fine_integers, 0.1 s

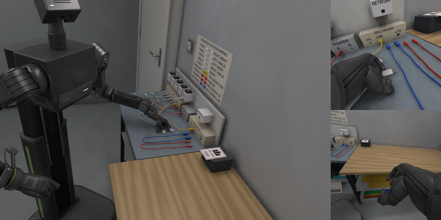R 269 -318 180, -13 51 -85, 97 26 0, 14, tips 14 20 90, 14 58 91, 6 36 62, -8 34 55, -18 33 50. L 375 413 0, 34 -35 -87, -71 -70 0, 15, tips 14 -20 91, 14 -57 91, 6 -37 63, -9 -34 55, -18 -33 50. Base. Camera 802 -714 843, -31 81 -49, 91 41 10
26915,-31824,18017,-16202,-21103,-4706,1432,1428,2014,9035,1415,5786,9131,567,3625,6203,-834,3433,5511,-1810,3292,5026,37473,41281,2,26404,-11092,6836,1474,1430,-1980,9066,1419,-5739,9136,556,-3688,6284,-851,-3392,5525,-1783,-3262,5046,0,0,0

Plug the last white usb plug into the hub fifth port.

26918,-31735,18053,-16208,-21103,-4686,1433,1422,2015,9036,1403,5783,9133,568,3618,6130,-837,3431,5454,-1792,3293,5037,37329,41394,-306,26337,-10955,6777,1512,1349,-1975,9009,1220,-5847,9232,556,-3689,6186,-818,-3387,5575,-1758,-3261,5071,-3,-14,-2
